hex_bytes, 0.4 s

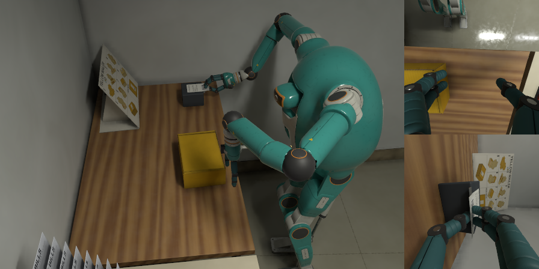R -3 1159 1868, -96 25 -10, -25 -97 -2, 0, tips 0 -7 145, 12 7 146, -12 7 147. L 83 1071 1126, 0 100 0, 8 0 -100, 90, tips 0 54 146, 12 -53 146, -12 -53 147. Base. Camera 1238, -2 62 78, 100 3 0

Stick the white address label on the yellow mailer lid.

800800800800800800FFF8008008008007F48038007F27FD80080080080080080048E800800800800800800800800800800800800
